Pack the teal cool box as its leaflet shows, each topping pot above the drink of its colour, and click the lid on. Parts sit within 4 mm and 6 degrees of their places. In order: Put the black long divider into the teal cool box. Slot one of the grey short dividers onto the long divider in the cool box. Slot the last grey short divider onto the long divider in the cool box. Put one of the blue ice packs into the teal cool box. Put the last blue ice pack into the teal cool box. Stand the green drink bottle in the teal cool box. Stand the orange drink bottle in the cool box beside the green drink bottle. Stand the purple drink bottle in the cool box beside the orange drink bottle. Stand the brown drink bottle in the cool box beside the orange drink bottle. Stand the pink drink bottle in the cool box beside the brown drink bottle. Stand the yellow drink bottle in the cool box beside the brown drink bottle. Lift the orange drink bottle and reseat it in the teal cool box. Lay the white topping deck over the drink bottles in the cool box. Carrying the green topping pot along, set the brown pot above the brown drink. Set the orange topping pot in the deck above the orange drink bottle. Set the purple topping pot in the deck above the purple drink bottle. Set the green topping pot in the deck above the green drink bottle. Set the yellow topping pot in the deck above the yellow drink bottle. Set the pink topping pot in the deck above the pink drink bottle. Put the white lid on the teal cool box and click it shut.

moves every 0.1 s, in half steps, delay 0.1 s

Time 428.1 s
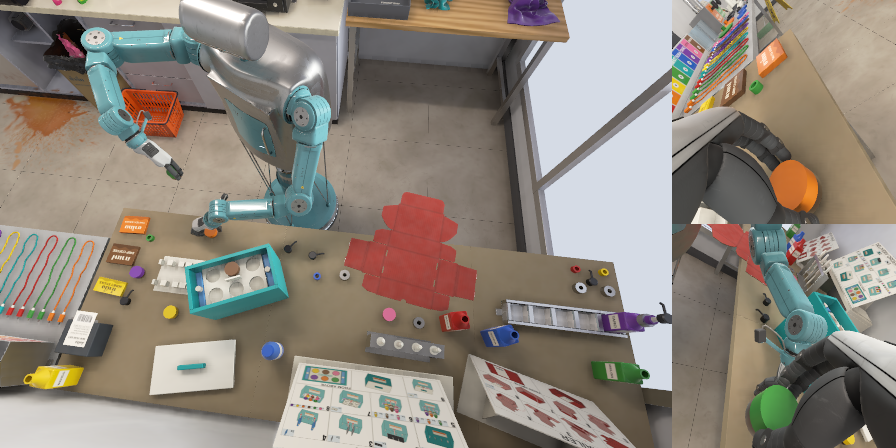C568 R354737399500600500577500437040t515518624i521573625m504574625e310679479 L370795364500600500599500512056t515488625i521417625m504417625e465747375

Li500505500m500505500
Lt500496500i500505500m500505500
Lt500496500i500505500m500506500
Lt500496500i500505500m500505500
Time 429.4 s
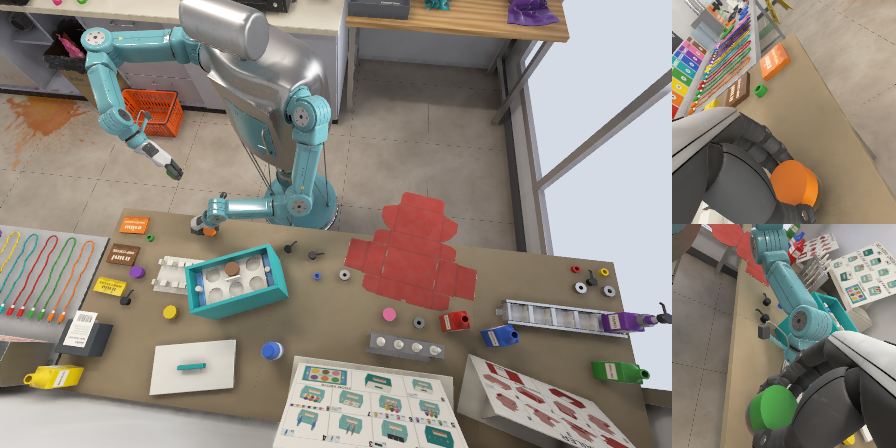C568 R354737399500600500577500437040t515518624i521573625m504574625e310679479 L370791363500600500599500512040t515481624i521426625m504426625e465747373

L499456502
L499472502
hold
hold
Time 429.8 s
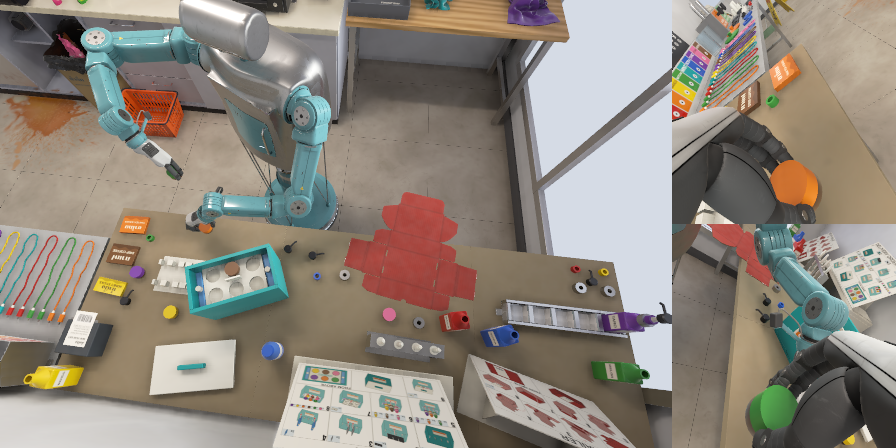C568 R354737399500600500577500437040t515518624i521573625m504574625e310679479 L370781364500600500599500512040t515481624i521426625m504426625e465745371

hold
hold
hold
B503496502
B509488506
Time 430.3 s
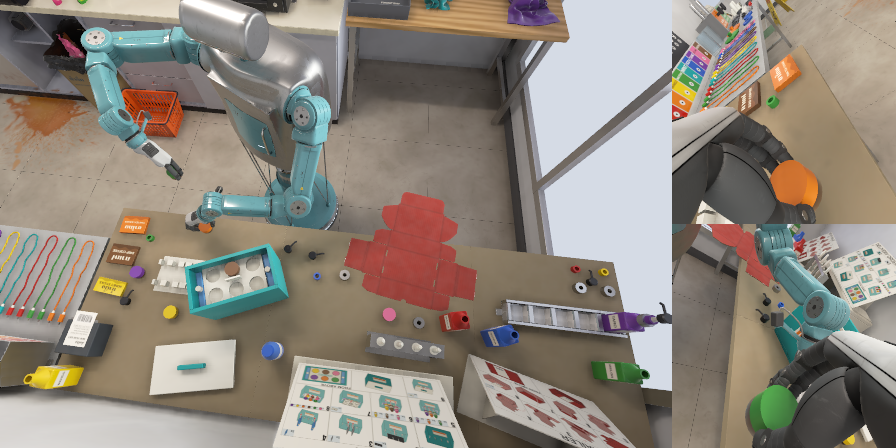C568 R354736399500600500577500437040t515518624i521573625m504574625e310679479 L370781364500600500599500512040t515481624i521426625m504426625e465745371

B516479511
B522471515
B528464518
B533458522
